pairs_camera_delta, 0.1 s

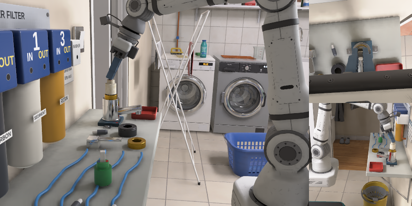R -138 -90 927, -43 86 25, 8 -24 97, 9. Camera 311, 3 -97 -25

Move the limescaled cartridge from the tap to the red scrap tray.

position x=+5 y=-27 z=-5 rotation rx=+0.0 ry=+0.2 rz=+0.2 grip=-9
